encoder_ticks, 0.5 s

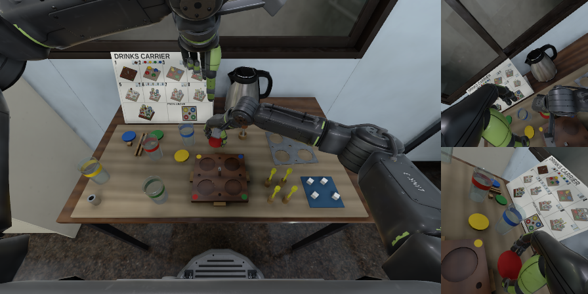R joints 70 22 -83 85 60 -52 19, 543 16 74, 1 1 -100, 68 73 1, 50, tips 15 14 124, 24 80 125, 6 79 125, -10 41 57, -21 41 52. L joints 112 21 -81 104 77 -100 86, 461 25 364, 0 0 -100, -100 -10 0, 69, tips 15 -6 124, 24 -90 126, 6 -90 125, -10 -40 66, -21 -39 60. Torso joints 388. Base. Head 0 52. Camera 99 0 590, 62 0 -78, 0 -100 0
2848,2300,1105,3014,2734,1459,2264,50,15,14,124,24,80,125,6,79,125,-10,41,57,-21,41,52,3320,2286,1121,3235,2919,912,3024,69,15,-6,124,24,-90,126,6,-90,125,-10,-40,66,-21,-39,60,388,0,0,2048,2047,2635

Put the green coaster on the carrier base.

2867,2349,1100,3291,2689,1354,2393,36,15,28,122,23,73,124,6,73,124,-10,43,56,-21,41,51,3227,2415,1032,3277,2802,994,3037,68,15,-5,124,24,-88,126,6,-88,125,-10,-39,66,-21,-39,59,388,0,0,2048,2047,2634
